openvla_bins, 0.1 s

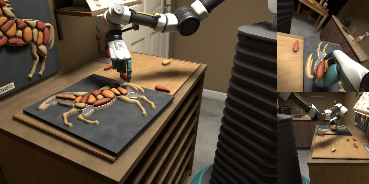R -55 -69 938, 1 88 47, 39 43 -82, 47, tips 15 5 124, 15 89 126, 6 45 63, -10 43 56, -22 42 51. Base. Camera 471, -1 -88 -47

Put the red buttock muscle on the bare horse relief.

128 128 128 128 128 128 83 128 128 128 128 128 128 128 128 128 128 128 128 128 128 128 120 120 136
